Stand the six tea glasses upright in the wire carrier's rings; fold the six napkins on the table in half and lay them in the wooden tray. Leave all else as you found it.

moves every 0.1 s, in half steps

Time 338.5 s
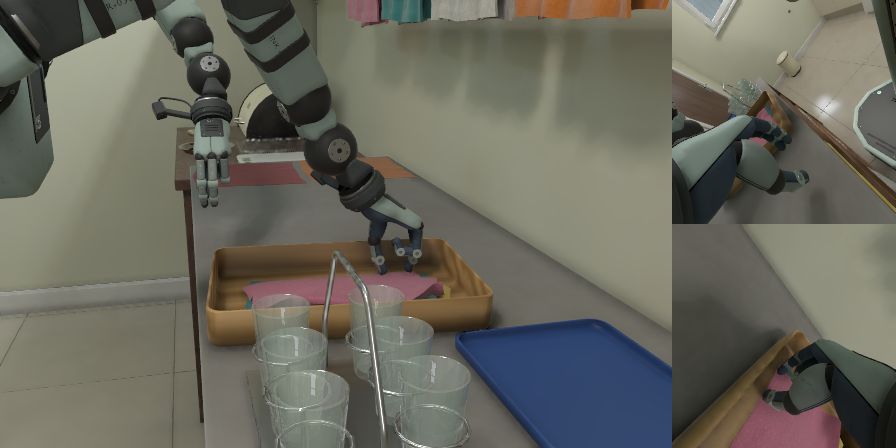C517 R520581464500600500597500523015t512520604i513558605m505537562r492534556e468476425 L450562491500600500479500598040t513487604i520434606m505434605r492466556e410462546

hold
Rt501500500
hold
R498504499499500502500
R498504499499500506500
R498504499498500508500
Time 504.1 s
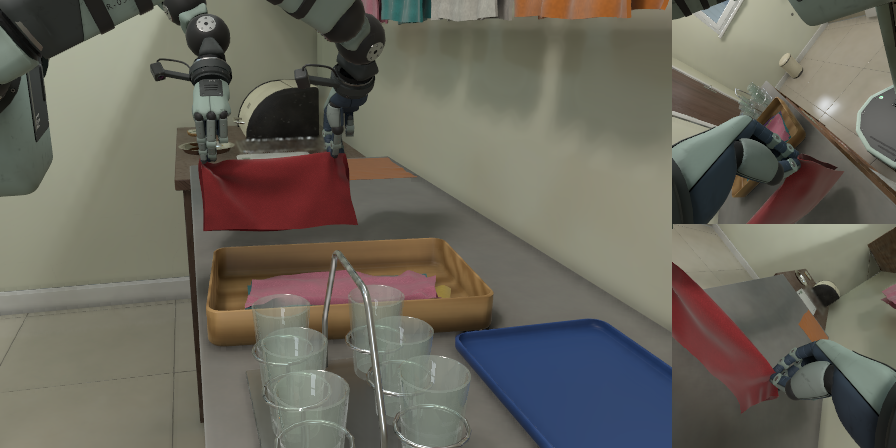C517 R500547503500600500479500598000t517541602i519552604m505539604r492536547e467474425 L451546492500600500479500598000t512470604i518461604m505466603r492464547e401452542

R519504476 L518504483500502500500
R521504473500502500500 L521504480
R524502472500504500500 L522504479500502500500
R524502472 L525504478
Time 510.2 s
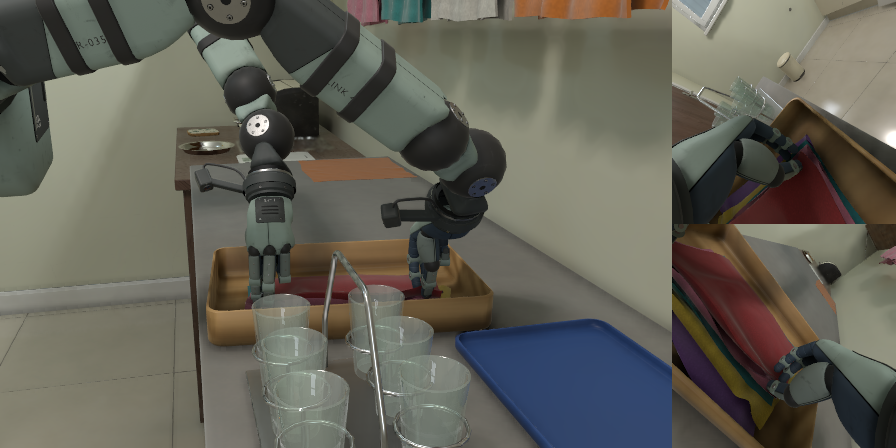C517 R527576434500600500486500599015t514527604i520558605m505551604r492535552e478489389 L479576428500600500486500599014t513476604i520449606m506448605r492466553e444483497

R497496493t499490501m500510501 L500496493i500491499m499491500
R498494492t500497500r500499502 L500494493
R498492492 L498492492t500501500e502506501
R499488495 L497490493i500499500e504510505
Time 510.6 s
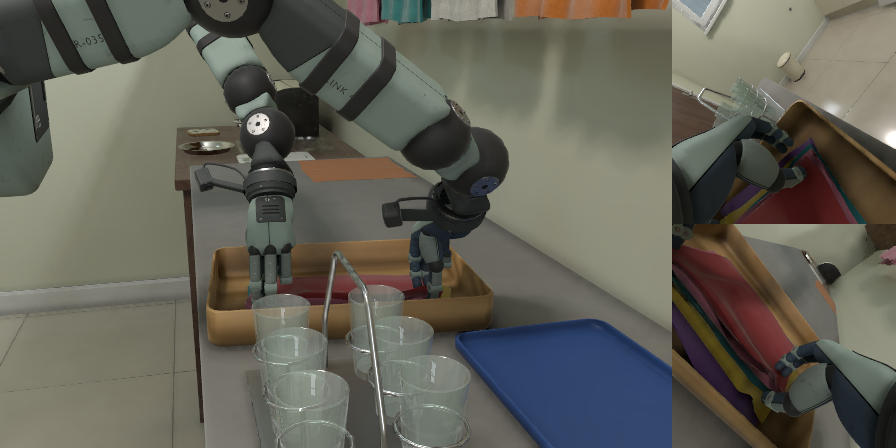C517 R528576432500600500486500599031t513517604i520561605m505561605r492534555e477489388 L479576427500600500486500599029t513482604i520440605m505439605r492466555e444483496

R498486496 L498488496e501504505
R498484496 L499484495
R497482493 L499482495
R497480493 L499480495
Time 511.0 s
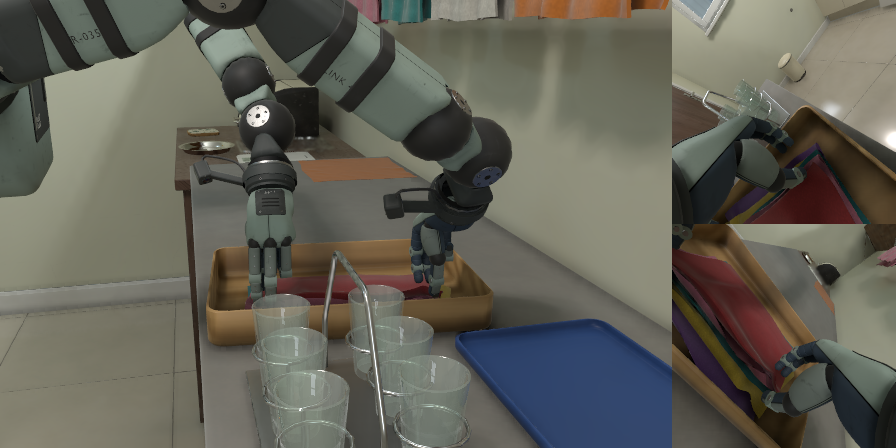C517 R528572431500600500486500599030t513518604i520561605m505561605r492534555e477487387 L479573425500600500486500599030t513482604i520440605m505439605r492466555e444483496

R498476496 L498476496
R497470501 L497472501
R496466502 L497468505
R495462509 L497462510
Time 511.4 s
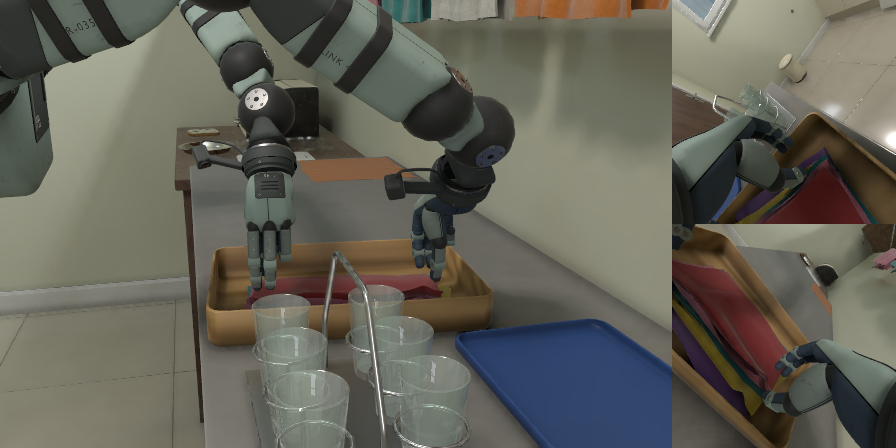C517 R528567430500600500486500599030t513518604i520561605m505561605r492534555e475483386 L479567425500600500486500599030t513482604i520440605m505439605r492466555e443479497

R495458516 L495458516
R494454525 L494456525
R492456528 L494456529
R495472520 L495472520
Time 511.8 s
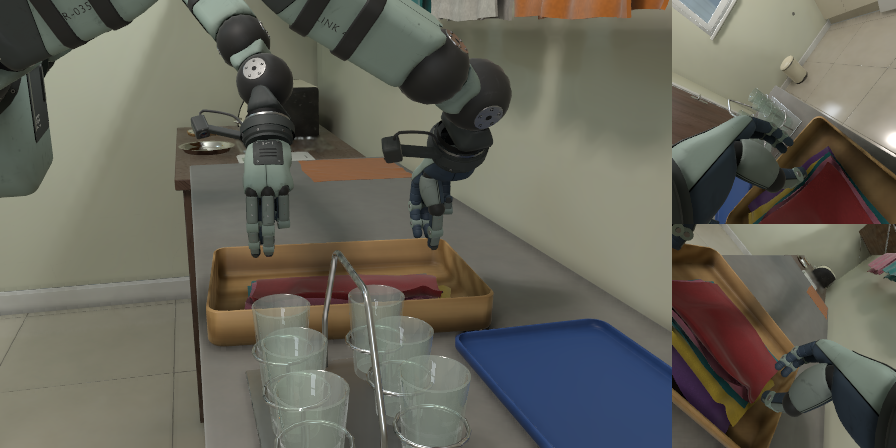C517 R527558435500600500486500599030t513518604i520561605m505561605r492534555e473478387 L479558429500600500486500599030t513482604i520440605m505439605r492466555e439472501

hold
R497498501 L498498499502500501500
R498500499501502498500
R497498501 L497498501
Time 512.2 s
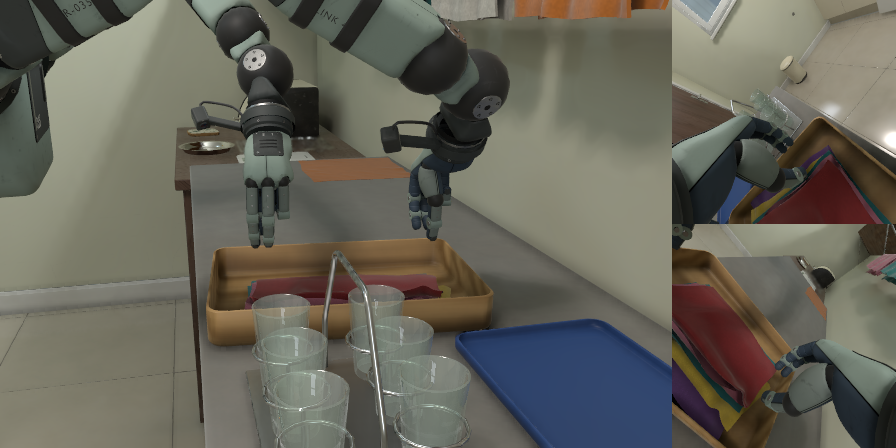C517 R527557435500600500486500599030t513518604i520561605m505561605r492534555e473477388 L479557430500600500486500599030t513482604i520440605m505439605r492466555e439471502

hold
hold
hold
R497498505t500503500i500497500m500496500 L499500513500498500500t500497500i500504500m500504500
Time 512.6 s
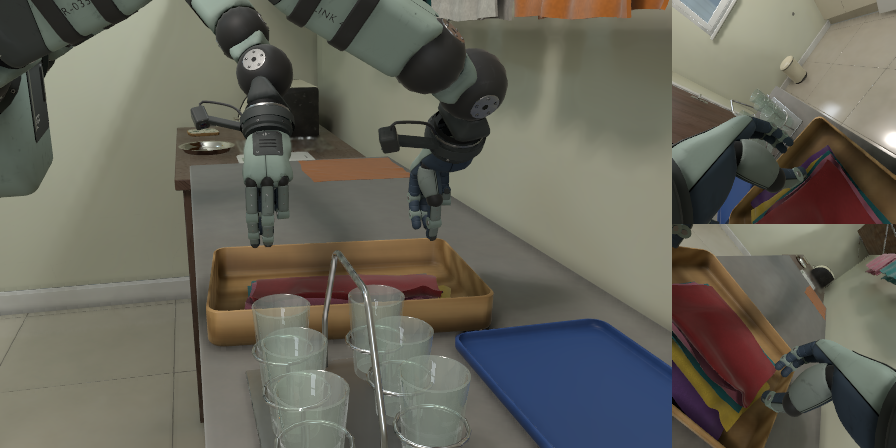C517 R527557436500600500486500599030t513518604i520561605m505561605r492534555e473477388 L478557430500600500486500599030t513482604i520440605m505439605r492466555e439471502

R495500511500504500500t500507500i500493500m500493500 L498500529500494500500t500493500i500507500m500507500
R493500519500508500500t500510500i500490500m500490500 L498498546498490499500t500490500i500506500m500510500e497498540
R492498525498510499500t500504500i500495500m500495500e501498503 L499500560498488499500t500496500i500506500m500506500e493498550
R490498531498512499500t500503500i500495500m500495500e500498504 L499500574500486500500t500497500i500505500m500505500e489494557
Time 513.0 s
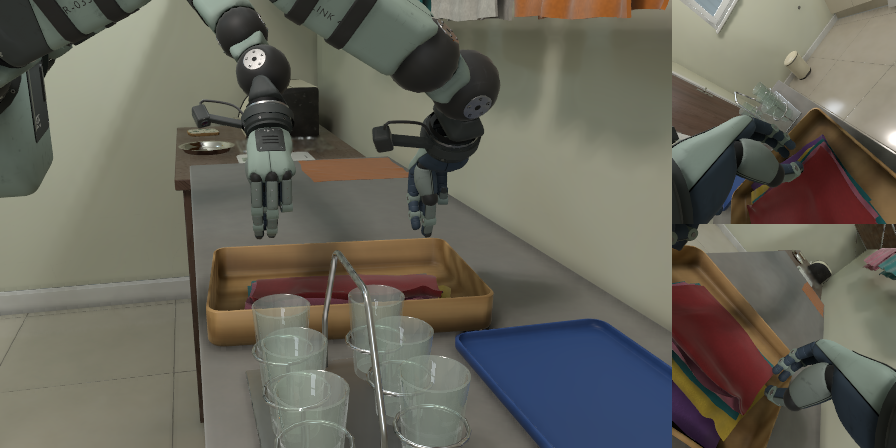C517 R526557439500600500491500600014t513526604i520552605m505552605r492534555e473476388 L479557439500600500479500598014t513474604i520446606m505448606r492466555e438470509

R489500533500514500500t500503500e500496512 L500500584500482500500t500498500i500502500m500501500
R490500536500514500500 L502500590500480500500t500496499i500502499m500503499
R490500536500514500500t500503499i500497499m500497499 L500500592500480500500t499500500i500501500m500501500
R490500536500514500500t499500500i500499500m500499500 L499500593500482500500t499500500
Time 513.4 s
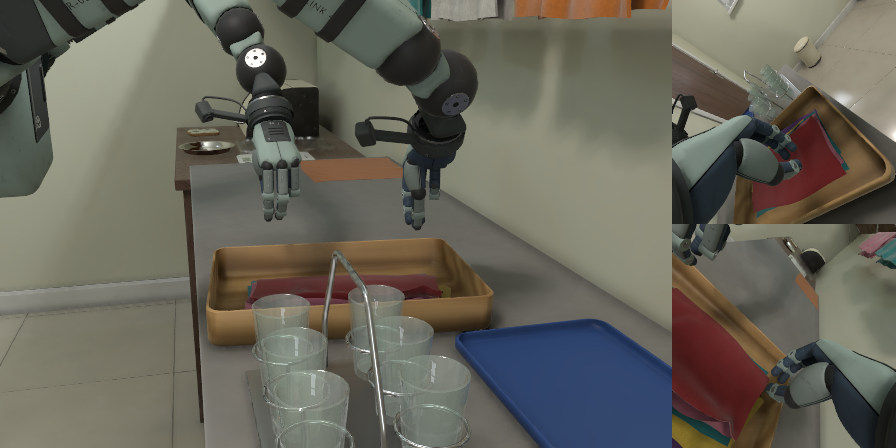C517 R525557446500600500502500600008t513529604i520549605m505549605r492534555e472474391 L479557457500600500466500594009t513472604i520450605m505451605r492466555e433468523

R490500536500514500500t499500500 L500502592500482500500t500496499i499502499m500502499
R490500536500514500500i500501500m500501500 L502500590500480500500t500500501i500501500m500500499
R490500536500516500500 L503502591500480500500t500499500i500501500m500501500
R490502536500516500500 L511504589500480500500t501495498i500503499m500502499r500500499
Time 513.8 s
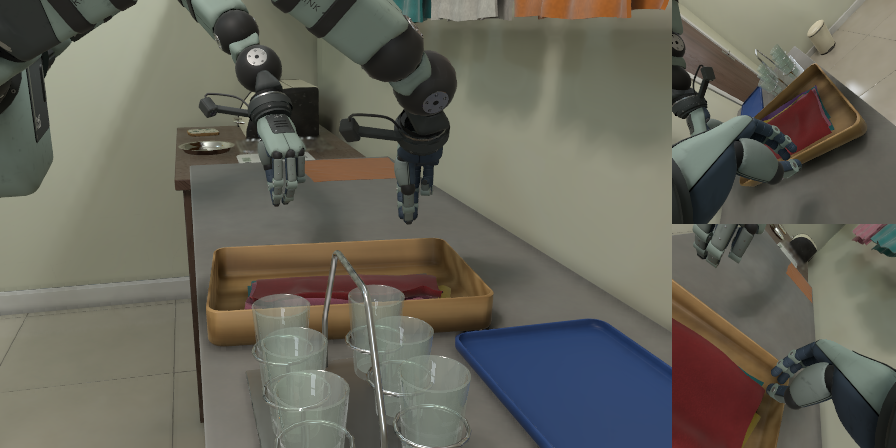C517 R523558453499600500511500599008t512528604i520549605m505549605r492534555e472472395 L479558475500600499454501589007t512471604i520451605m505451604r492466555e425467536

R491504539501516498500 L521504588501478498500t500499500i500499500m500499501r500501500
R491508539501518498500 L533506584503478499500r500500501
R492510537500520500500 L542510577502478501500i500498501m500498501r500500501
R493512535500520500500 L547512573500478500500
